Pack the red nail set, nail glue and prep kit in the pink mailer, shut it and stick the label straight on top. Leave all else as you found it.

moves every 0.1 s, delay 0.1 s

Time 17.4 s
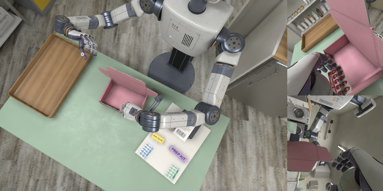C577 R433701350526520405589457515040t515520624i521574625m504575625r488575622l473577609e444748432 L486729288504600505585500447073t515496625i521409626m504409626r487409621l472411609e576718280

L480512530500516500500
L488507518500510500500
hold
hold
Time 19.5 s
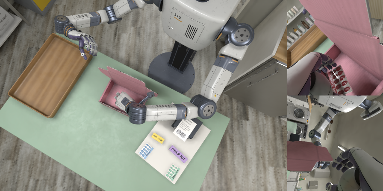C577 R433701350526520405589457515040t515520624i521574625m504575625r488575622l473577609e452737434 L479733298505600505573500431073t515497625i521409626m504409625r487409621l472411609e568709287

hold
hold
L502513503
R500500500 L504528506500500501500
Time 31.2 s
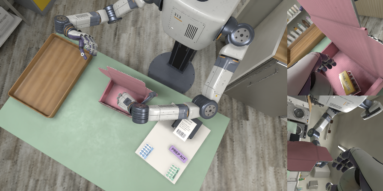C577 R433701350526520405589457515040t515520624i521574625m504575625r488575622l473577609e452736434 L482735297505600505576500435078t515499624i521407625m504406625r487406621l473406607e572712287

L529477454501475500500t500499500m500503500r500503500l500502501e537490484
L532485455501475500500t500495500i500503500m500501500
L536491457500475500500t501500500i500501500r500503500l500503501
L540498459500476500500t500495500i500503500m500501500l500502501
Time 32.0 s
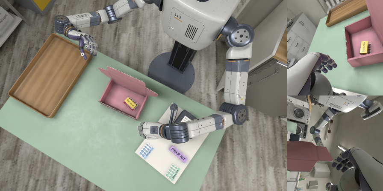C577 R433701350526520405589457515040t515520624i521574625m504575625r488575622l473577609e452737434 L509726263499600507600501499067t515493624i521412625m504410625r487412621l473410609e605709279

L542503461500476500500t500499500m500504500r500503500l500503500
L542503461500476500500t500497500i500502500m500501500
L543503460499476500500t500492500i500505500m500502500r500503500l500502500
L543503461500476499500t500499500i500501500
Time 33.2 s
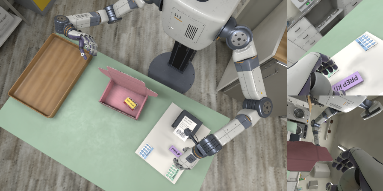C577 R433701350526520405589457515040t515520624i521574625m504575625r488575622l473577609e452737434 L546743229494600505566500575054t515487625i521419625m504418625r487418621l473416609e634711287

hold
hold
L499511500
L499521500499500499500e501503502
L499525500e501505503
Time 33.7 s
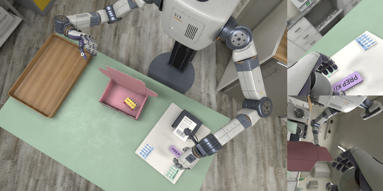C577 R433701350526520405589457515040t515520624i521574625m504575625r488575622l473577609e452737434 L546744229494600505567500575055t515488624i521418625m504418625r487418621l473416609e634712288

L501521499
L500520501
L500518501
L500511500
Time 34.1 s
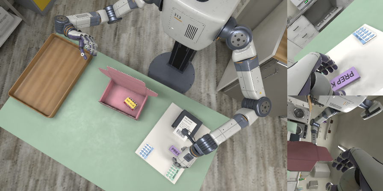C577 R433701350526520405589457515040t515520624i521574625m504575625r488575622l473577609e452737434 L545754229495600504567500575055t515488624i521418625m504418625r487418621l473416609e634714289

hold
L500501500
Lt500494500i500506500m500506500r500506500l500506500
Lt500488500i500512500m500512500r500512500l500512500
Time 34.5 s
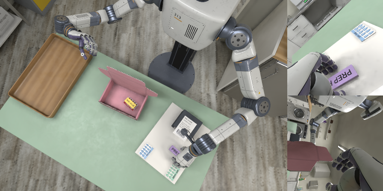C577 R433701350526520405589457515040t515520624i521574625m504575625r488575622l473577609e452737434 L545757229495600504567500575054t515488624i521419625m504418625r487418621l473416609e634715289

Li500512500m500512500r500512500l500511500
Lt500489500i500512500m500512500r500512500l500511500
Lt500491500i500505500m500505500r500505500l500505500
Lt500502500r500505500l500505500
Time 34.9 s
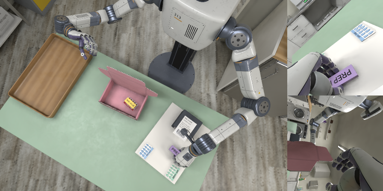C577 R433701350526520405589457515040t515520624i521574625m504575625r488575622l473577609e452737434 L545757230495600504567500575029t515476625i521432626m504432626r487432622l473430609e634715289

Lt500495498i500502499m500501499r500501500l500505500
Lt501490497i500505499m500502499
Lt501484496i500506499m500503499r500501500
hold
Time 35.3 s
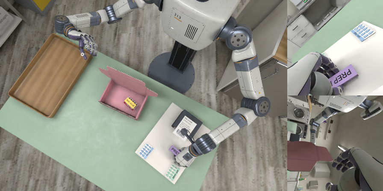C577 R433701350526520405589457515040t515520624i521574625m504575625r488575622l473577609e452737434 L545757229495600504567500575028t515476624i521432626m504433625r487433622l473435609e634715289

Lt500486497i499509498m500505499r501502499l500501500
Lm500506498r501503499
hold
Lr500502500
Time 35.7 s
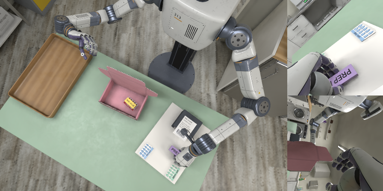C577 R433701350526520405589457515040t515520624i521574625m504575625r488575622l473577609e452737434 L545757230495600504567500575027t516475624i521433626m504433625r488434622l473436609e634715289

L500493500
L500481500
L500466499500504500500
L500456500500510500500
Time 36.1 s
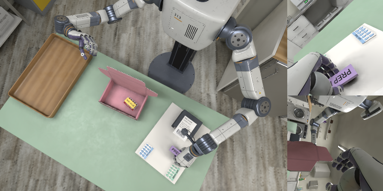C577 R433701350526520405589457515040t515520624i521574625m504575625r488575622l473577609e452737434 L545752229495600504567500574027t515475624i521433626m504433625r487434622l473436609e634714289

L497450502500516500500
L492448507501520500500
L483456515501522500500
L471471526500522500500
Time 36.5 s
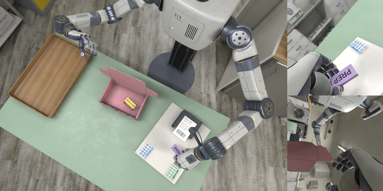C577 R433701350526520405589458515040t515520624i521574625m504575625r488575622l473577609e452737434 L544732231496600506582500557027t515475624i521433626m504433625r487434622l473436609e633707285

L461487535500522500500
L457495539500521500500
L458499539501519500500
L458499538501518500500
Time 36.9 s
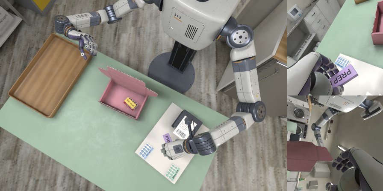C577 R433701350526520405589457515040t515520624i521574625m504575625r488575622l473577609e452737434 L528727245498600506595500530027t515475624i521433626m504433625r487434622l473436609e623707281

L458499539500519500500
L458499538500519501500
L458500539500519500500
L458499538500519500500t499486497i500508498m500504499r500502499
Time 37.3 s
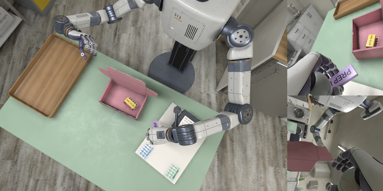C577 R433701350526520405589457515040t515520624i521574625m504575625r488575622l473577609e452737434 L512726261500600507600500504027t515475624i521433626m504433625r487434622l473436609e609709280

L458499539500519500500e460498500
L458500539501519500500
L458502538501519500500
L458505538500518501500
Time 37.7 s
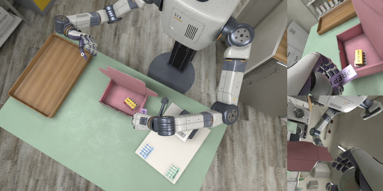C577 R433701350526520405589458515040t515520624i521574625m504575625r488575622l473577609e452737434 L495726276502600507597499478027t515475624i521433626m504433626r487434622l473436609e593709280

L457508538500519501500
L458508537500519500500
L458509538500519500500
L458510538500519500500
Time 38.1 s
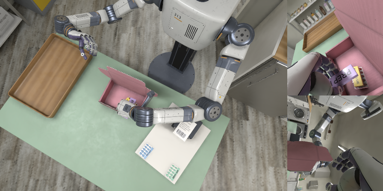C577 R433701350526520405589458515040t515520624i521574625m504575625r488575622l473577609e452737434 L478729292504600506588499453027t515475624i521433626m504433626r487434622l473436609e574708284

L460510536500517501500
L466509531500515501500
L476506522500511501500
L488502510
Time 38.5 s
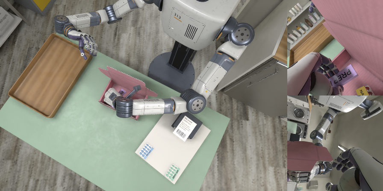C577 R433701350526520405589457515040t515520624i521574625m504575625r488575622l473577609e452737434 L463733305505600505575500433027t515475624i521433626m504433626r487434622l473436609e556706293

L497500502500501500500
hold
hold
L502514504
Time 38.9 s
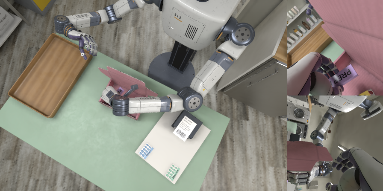C577 R433701350526520405589458515040t515520624i521574625m504575625r488575622l473577609e452737434 L461733307505600505573500432027t515475624i521433626m504433626r487434622l473436609e552704295

L503529507
L503541507
L502542503e506517505
L501537501
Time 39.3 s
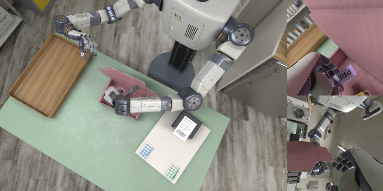C577 R433701350526520405589457515040t515520624i521574625m504575625r488575622l473577609e452737434 L462745309505600505573500432027t515475624i521433626m504433626r487434622l473436609e554710297

L500529500
L500521500
L500515500t499489497i500506498m501503499r500501500
L500508500t500496500i500502500m500501500
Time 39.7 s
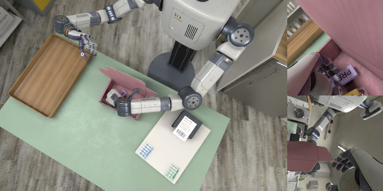C577 R433701350526520405589457515040t515520624i521574625m504575625r488575622l473577609e452737434 L462756309505600505573500432027t515475624i521433626m504433626r487434622l473436609e555715299

Lt500501500i500499500m500499500r500499500l500499500
Lt500503500i500497500m500497500r500497500l500496500
L500500500t500505500i500495500m500495500r500495500l500494500
Lt500507500i500491500m500492500r500491500l500488500
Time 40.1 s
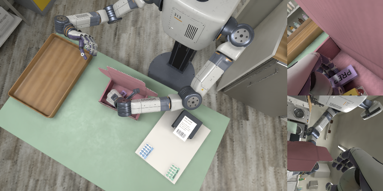C577 R433701350526520405589457515040t515520624i521574625m504575625r488575622l473577609e452737434 L462758309505600505573500432032t515478625i521431626m504431626r487432622l473434609e555715299

Lt500504500i500494500r500493500l500489500
Lt500501500m500497500
hold
hold
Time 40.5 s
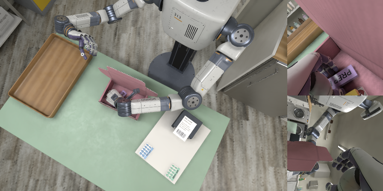C577 R433701350526520405589457515040t515520624i521574625m504575625r488575622l473577609e452737434 L462758309505600505573500432043t515482625i521424626m504425626r487424622l473422609e555715299

Ll499500500
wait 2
R505501495500496500500 L500485500
R510502491500493500500 L500470500
R514502487500491500500 L500458500
R516502485500491500500 L502457499t500501500i500499500m500498500r500499500l500498500
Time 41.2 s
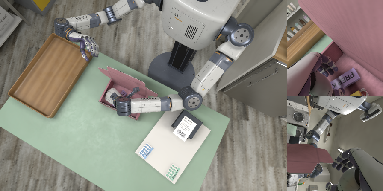C577 R436702347532520407588457521040t515520624i521574625m504575625r488575622l473577609e451736432 L462750309505600505573500432043t515482625i521424626m504425626r487424622l472422609e555714298

R517503485500490500500 L509463494500498500500
R518503485500490500500 L517471488500496500500t500504500i500496500m500496500r500496500l500496500
R517502485500490500500 L529484480500494499500
R517502486500490500500t500501500i500499500r500499500l500499500 L537493475501492499500t500505500i500496500m500496500r500495500l500496500e538505480
